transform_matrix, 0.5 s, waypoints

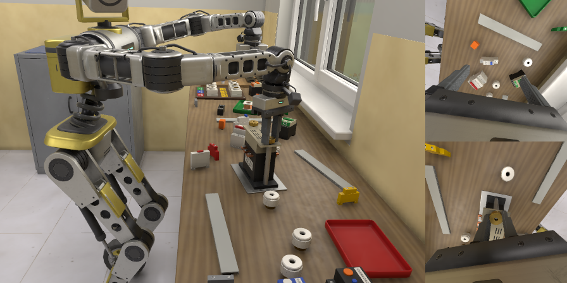R 563 -221 158, 0 0 -100, -74 -67 0, 25. L 506 249 225, 0 0 -100, 95 31 0, 110. Base. Camera 480 -1080 502, -8 92 -39, 99 10 3
right matrix: 0.670 -0.742 0.001 0.563 -0.742 -0.670 0.004 -0.221 -0.002 -0.003 -1.000 0.158; gripper: 0.025
left matrix: -0.313 0.950 -0.002 0.506 0.950 0.313 0.002 0.249 0.003 -0.001 -1.000 0.225; gripper: 0.110
base: 0.000 0.000 0.000

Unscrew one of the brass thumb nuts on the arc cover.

right matrix: 0.968 0.251 -0.003 0.563 0.251 -0.968 0.003 -0.221 -0.002 -0.003 -1.000 0.158; gripper: 0.036
left matrix: -0.313 0.950 -0.002 0.505 0.950 0.313 0.002 0.249 0.002 -0.001 -1.000 0.225
